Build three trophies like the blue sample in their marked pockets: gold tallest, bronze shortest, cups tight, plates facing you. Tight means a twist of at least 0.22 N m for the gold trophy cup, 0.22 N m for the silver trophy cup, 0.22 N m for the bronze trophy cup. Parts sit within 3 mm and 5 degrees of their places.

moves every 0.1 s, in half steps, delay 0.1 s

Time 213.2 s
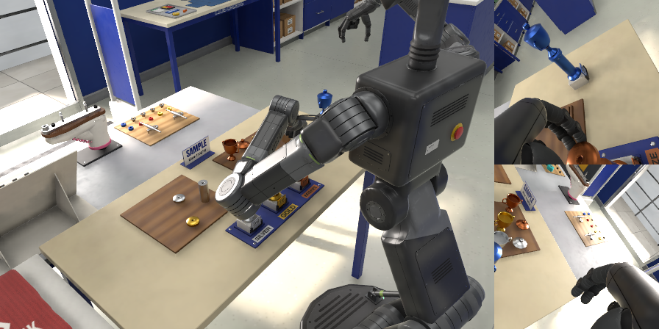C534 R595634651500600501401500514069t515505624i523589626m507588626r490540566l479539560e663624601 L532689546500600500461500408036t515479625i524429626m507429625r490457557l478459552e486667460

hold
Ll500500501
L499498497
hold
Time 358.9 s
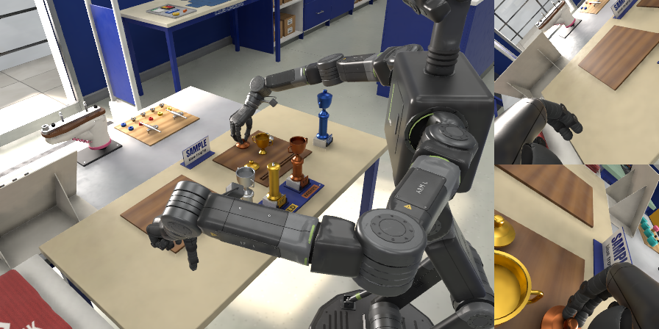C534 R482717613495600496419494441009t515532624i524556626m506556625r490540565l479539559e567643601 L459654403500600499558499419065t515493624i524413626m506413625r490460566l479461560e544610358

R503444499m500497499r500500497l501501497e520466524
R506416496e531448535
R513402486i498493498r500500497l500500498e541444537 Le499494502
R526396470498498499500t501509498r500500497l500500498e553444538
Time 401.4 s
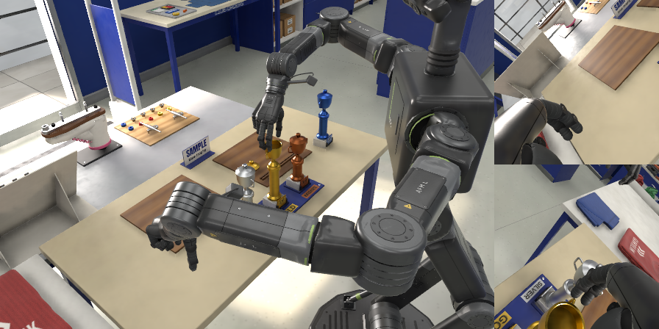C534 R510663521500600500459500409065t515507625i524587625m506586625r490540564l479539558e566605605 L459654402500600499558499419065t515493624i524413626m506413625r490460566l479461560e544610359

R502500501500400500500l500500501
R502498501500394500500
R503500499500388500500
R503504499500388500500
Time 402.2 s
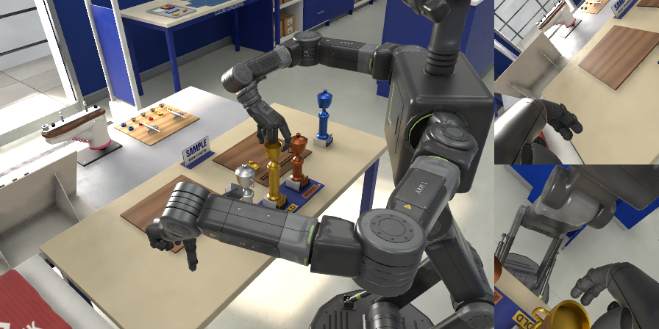C534 R510666521501600499587499450062t515508625i524585625m506585625r490540566l479539560e542617585 L459654402500600499558499419065t515493624i524413626m506413625r490460566l479461560e544610359

Rt500511500i500488500m500488500
Rt500501500i500495500m500499500
Rt501506499i499498499m500498499r500500499l500500499
Rt502516498i499495499m500495498r500500497l500500498
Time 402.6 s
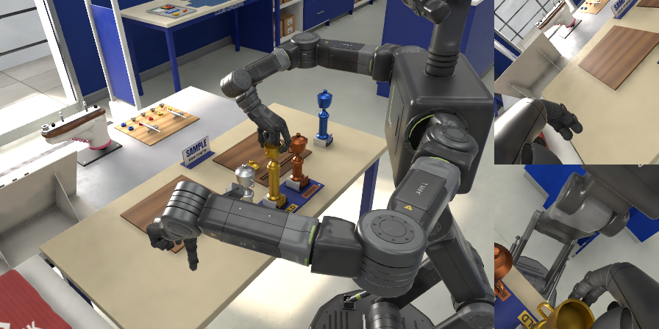C534 R510668521500600500589500454049t514513625i524577626m506577626r490540566l479539560e541617582 L459653402500600499558500418065t515493624i524413626m506413625r490460566l479461559e544610359

R502500501500506500500t502523496i499491498m500490497l501500497
R502500501500544500500r500500497
R503500503499584502500t503522496i499488498m500488497r500500497l501501497e545504558
R504500506499606502500
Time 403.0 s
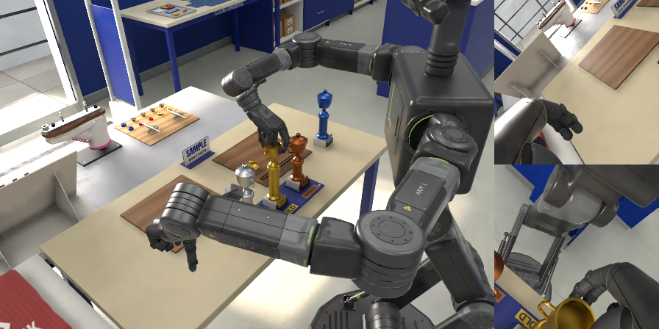C534 R510668521501600500578500437047t514516624i524577625m506577625r490540563l479539557e542618584 L459654402500600499558500418065t515493624i524413626m506413625r490460566l479461560e544610359

R503500503499612502500r500500497l500500498e571494574
R501500503500614500500r500500497l500500498
R501500503500610500500e567476557
R501500503499600502500r500501497l500501498
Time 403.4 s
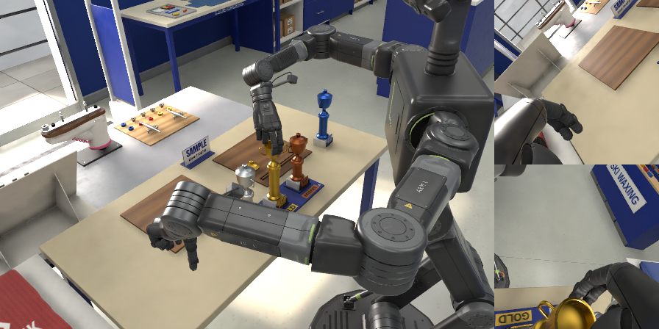C534 R510668521501600501511500401046t515516624i524577625m506577625r490540559l479540554e556617599 L459654402500600499558499419065t515493624i524413626m506413625r490460566l479461560e544609359

R504500502499590502500e546460530
R504500502499582502500
R503500503499578502500r500501499l500501499
R503500503500574500500e508470501
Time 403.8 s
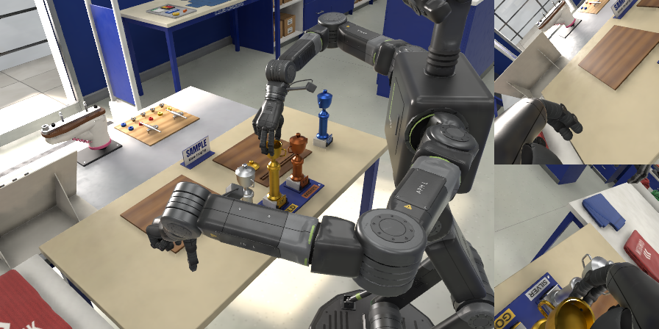C534 R510668521500600500450500413046t515516624i524577625m506577625r490541557l479540552e565610605 L459654402500600499558499419065t515493624i524413626m506413625r490460566l479461560e544610359

R503500503500574500500
R504502502500576500500r499501499l500501499
R504500502500582500500
R501500503500590500500
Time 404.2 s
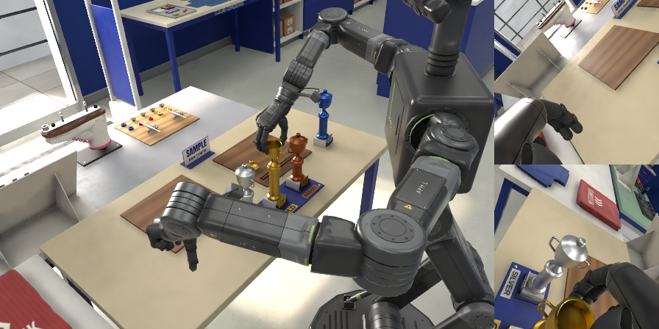C534 R510668521500600500413500450046t515516624i524577625m506577625r490542556l478542551e565606605 L459654402500600499558500419065t515493624i524413626m506413625r490460566l479461560e544610359

R502502501500602500500e430498446
R502502501500608500500
R502500501501612498500e412494415
R502500501503590499500t500511499i499494500m500494499
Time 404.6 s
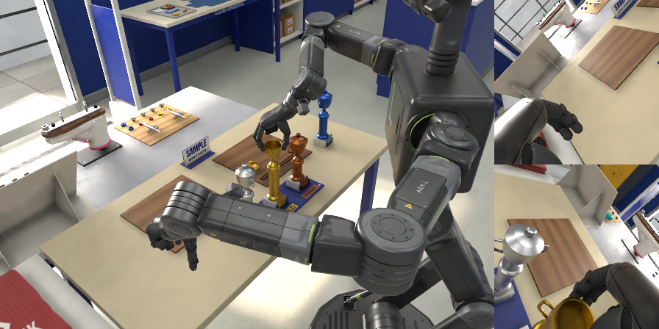C534 R510668521500600499402500520046t515515624i524577625m506577625r490542556l478542551e553606596 L459654402500600499558499418065t515493624i524413626m506413625r490460566l479461560e544610359

R504498502503546499500t500501500i500501500m500500501
R505494504t500499500m500501500
R505488504t501499500i500502500m500502500
R503482503500476500500t501499500i500502500m500502499
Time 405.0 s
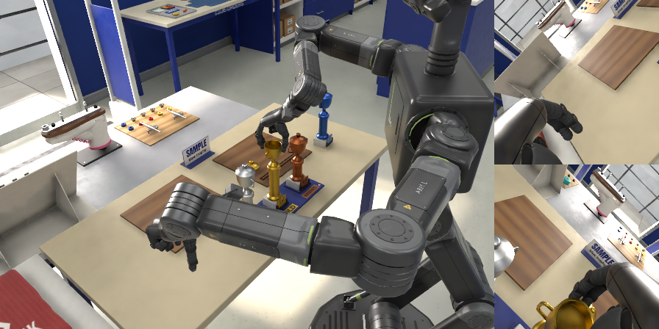C534 R510668521500600500413500549050t515513625i524578625m506578626r490542556l478542551e544606586 L459654402500600499558499418065t515493624i524413626m506413625r490460566l479461560e544609359

R502476501500434500500t501498500i500503500m500503500e548488551
R502478501500402500500t500493500i500507500m500507500r500500503l501498503e576490576
R504482502500390500500r500499503l500499503e586498578
R506490502500394500500t500496500m500505500r500498507l501498506e577502563
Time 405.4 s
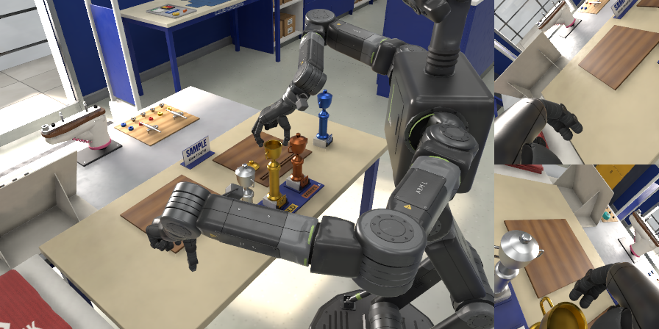C534 R510664521500600501400500502060t515509625i524584625m506583625r490542557l478541552e553604595 L459654402500600499558500419065t515493624i524413626m506413625r490460566l479461560e544610359

R501492503497404501500r500500504l500500504e562496544
R501498503498412499500t500501500r500500504l500500503
R500500500498416499500r500500502l500500502
R500498500497422501500r500500502
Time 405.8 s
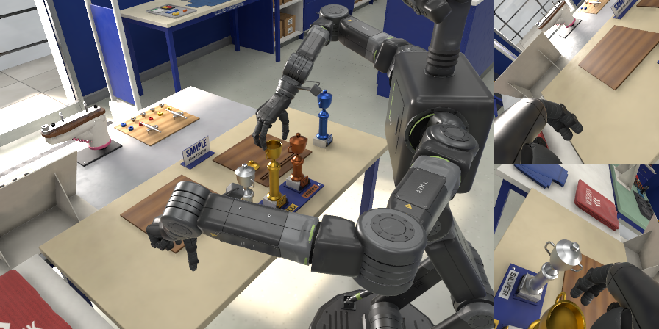C534 R511663521501600501421501439065t515507625i524586625m506586625r490541563l478540557e565603605 L459654402500600499558499419065t515493624i524413626m506413625r490460566l479461560e544610359

R500496500497424501500r500500502
R501498503497420501500l501500501e485540496
R503498503498414499500
R504500502500406500500r500499501
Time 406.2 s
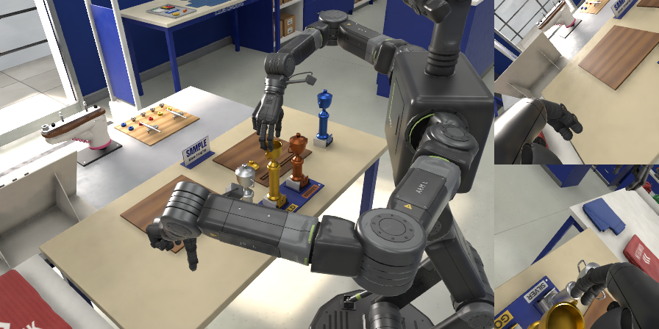C534 R510663521500600500466500406064t515507625i524586625m506586625r490541565l478540558e565608605 L459654402500600499558500419065t515493624i524413626m506413625r490460566l479461560e544610359

R502498501500396500500l500499501
R503500499500392500500
R503502499500390500500e430512435 Le500502500
R502510501500390500500
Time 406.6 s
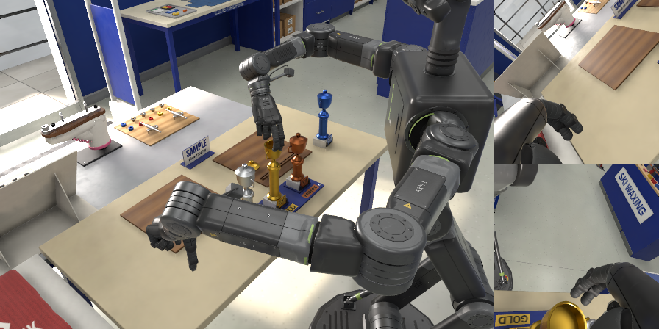C534 R510663521500600500537500407064t515507625i524586625m506586625r490540566l478539560e554615598 L459654403500600499558499418065t515493624i524413626m506413625r490460566l479461560e544610359

R504518502500388500500e432508421
R504524502500412500500t500505500i500494500m500494500e448506434
R501520503502454501500t500510500i500489500m500489500e476506466
R502514505t500511500i500488500m500488500
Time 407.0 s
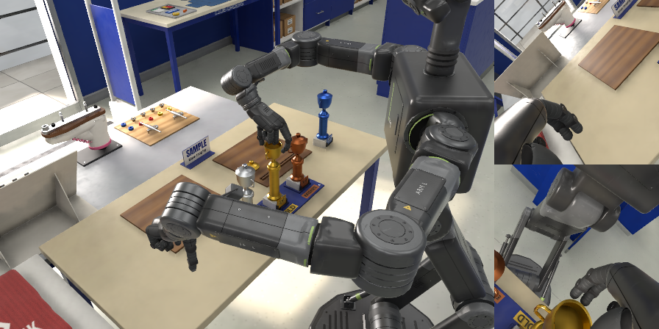C534 R510667521501600499587499451059t515510625i524583625m506583625r490540566l478539560e542617584 L459654402500600499558499419065t515493624i524413626m506413625r490460566l479461560e544610359

Rt500511500i500489500m500489500
Rt500502500i499499500m500499500
Rt501511498i499496499m500497498r500500498l501500498
R501502503502524501500t502521496i498493498m500493497r500500497
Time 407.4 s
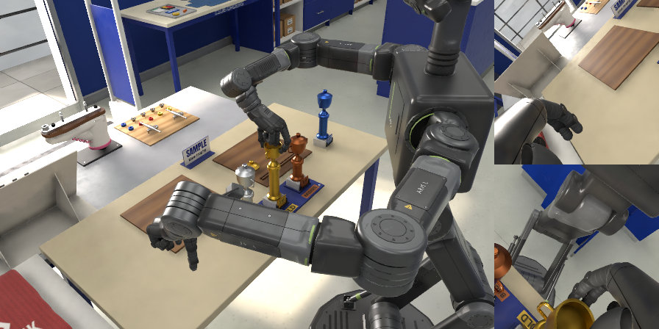C534 R510668521501600499588499453049t515513625i524577626m506577626r490540566l478539560e541617582 L459654402500600499558500419065t515493624i524413626m506413625r490460566l479461560e544610358

R501502503502566501500t502522496i499490498m500491497l501501497
R503500503500598500500t502522496i499487498m500488497r500500497e557500570
R505500504499610502500r500500497l501500498
R503500503499612502500m500488498l500500498e570488569
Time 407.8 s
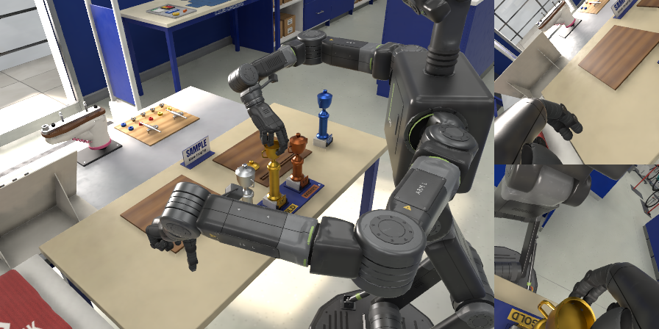C534 R510668521501600500556500417046t514516624i524577625m506577625r490540562l479540556e547618590 L459654402500600499558499418065t515493624i524413626m506413625r490460566l479461560e544610359

R501500503500612500500r500500497l500500498
R501500503500606500500
R503502503499596502500t503522496r500501497l500501498e552460535
R503502503499586502500 Le500502500
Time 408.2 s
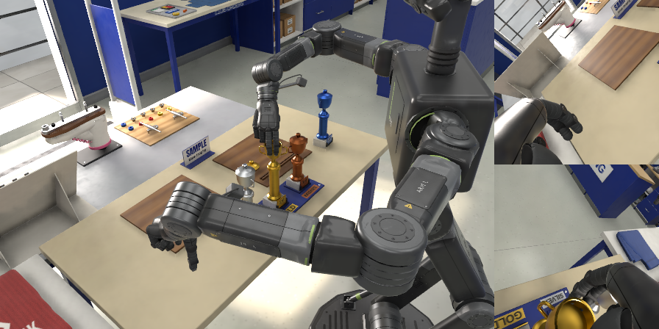C534 R510668521501600500483500401046t514516624i525577625m506577625r490540559l479540554e560615602 L459654402500600499558499419065t515493624i524413626m506413625r490460566l479461560e544610359

R505500504500580500500e525466513
R503502503500576500500t503522496r500501498l500501498
R503502503500574500500e503480499
R505502504502578501500
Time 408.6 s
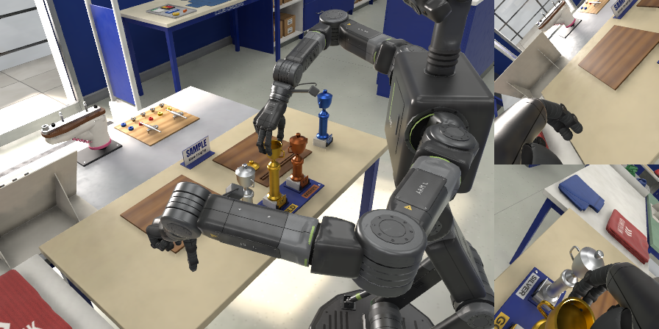C534 R510668521500600499433500426046t515515624i525577625m506577625r490541557l478541552e566608606 L459654402500600499558499419065t515493624i524413626m506413625r490460566l479461560e544610359

R504502502502582501500r500502499
R504502502500588500500
R502502501500598500500e437496454
R504502502501608498500 Le500496500
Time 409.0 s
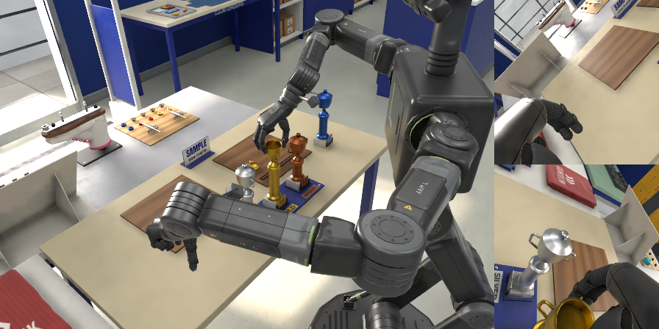C534 R510668521500600499403500476046t516515624i525577625m506576625r490543556l478542551e562606603 L459654402500600499558499418065t515493624i524413626m506413625r490460566l479461560e544610359

R504502502503610499500
R502500501503598499500t501515498i499492499m500493498
R504500502503560499500t500504500i500498500m500498500
R503496503t500499500i500501500m500501500
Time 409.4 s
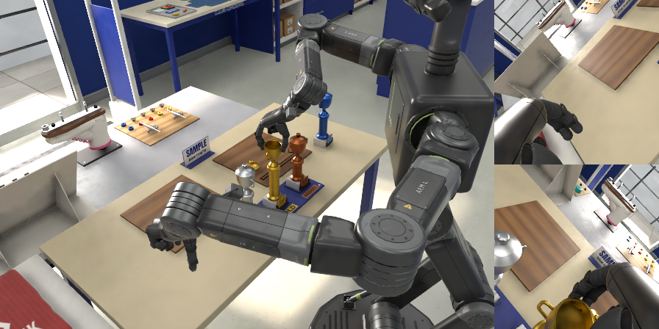C534 R510668521499600499411500545047t515515624i525577625m506576625r490543556l478542551e546605589 L459654402500600499558499418065t515493624i524413626m506413625r490460566l479461560e544610359

R505490504t501499500i500502500m500501500
R503484503502488501500t501499500i500502500m500502500
R504478502500448500500t501498500i500503500m500503500
R502476501500410500500t500494500i500506500m500507500r500499502l500499501e570488571
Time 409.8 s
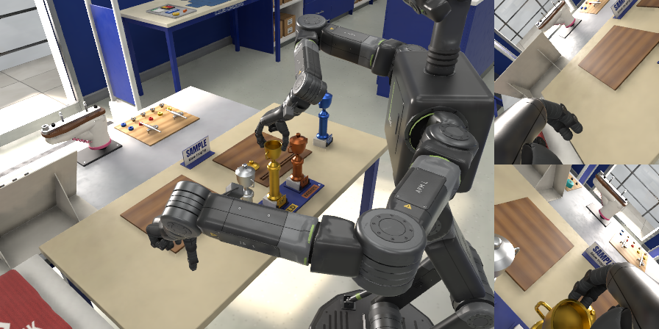C534 R510666521500600500409500542052t516512625i525579625m506579625r490543556l478542551e545605587 L459654403500600499558499418065t515493624i524413626m506413625r490460566l479461560e544610359

R503480503500392500500t500494500i499507500m500508500r500497503l501497503e585496580
R505486504500390500500t499496500r500499505l501498505e582502568
R503492503499400502500r500499503e566496548
R502496501497408501500r499501505l500500502e549492532
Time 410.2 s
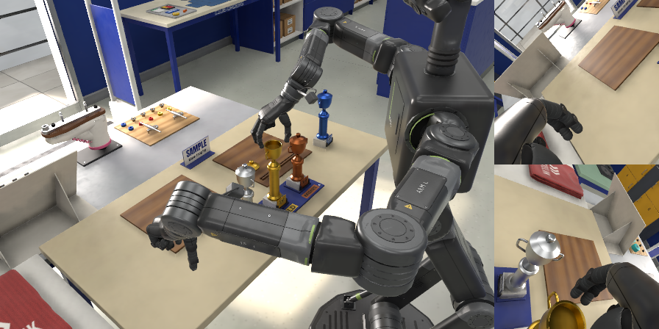C534 R510663521501600501404501470065t515507625i524586625m506587625r490541560l479539555e560604601 L459653403500600499558500419065t515493624i524413626m506413625r490460566l479461560e544610359

R500498500498414499500r500499505l500500502
R500496500497420501500t500501500
R500496500497422501500r500499503
R501498503497420501500l501500502e486538496
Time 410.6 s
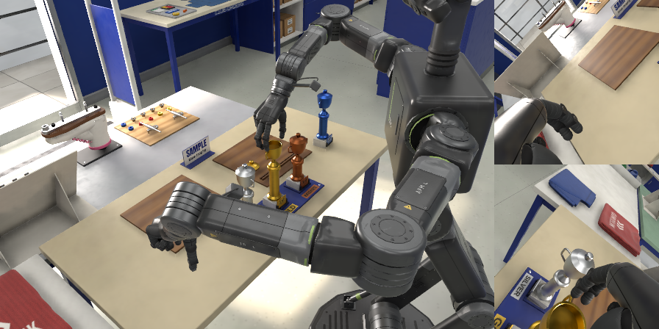C534 R510663521500600500438500422065t515507625i524586625m506587625r490540565l478539557e567603605 L459654402500600499558499419065t515493624i524413626m506413625r490460566l479461559e544610359

R501498503500414500500
R504500502500408500500
R502498501500400500500l500500501
R502500501500394500500
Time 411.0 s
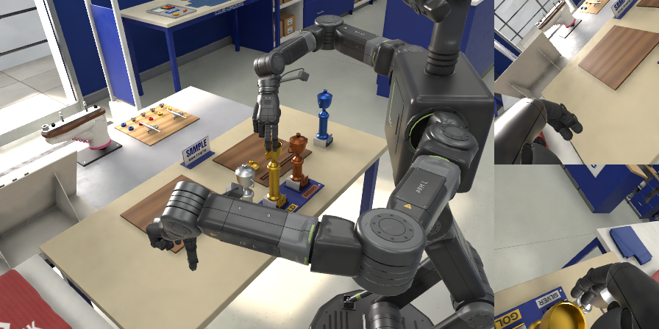C534 R510663521500600500495500400065t515507625i524586625m506587625r490540566l479539559e562611603 L459654403500600499558499418065t515493624i524413626m506413625r490460566l479461560e544610359

R503502499500390500500
R504508500500388500500e427512427
R504516502500386500500e433508423
R502522501500400500500t500503500i500496500m500496500e442504427
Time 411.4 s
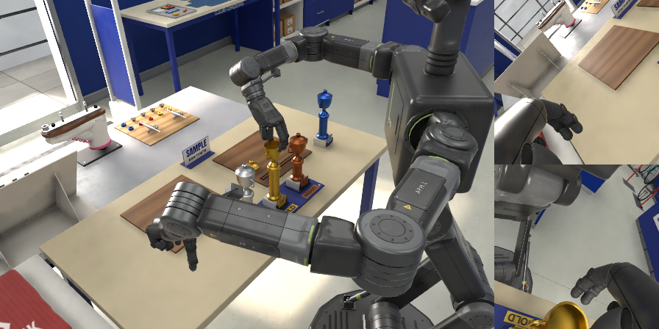C534 R510664521500600499567500426065t515507625i524586625m506587625r490540566l479539559e548615591 L459654402500600499558499418065t515493624i524413626m506413625r490460566l479461560e544610359

R502522501502442501500t500509500i500490500m500490500e467510455
R503518503t500511500i500488500m500488500e488508482 Le499498502
R504504506502498501500t500511500i500488500m500488500
Rt500498500i500501500m500498500
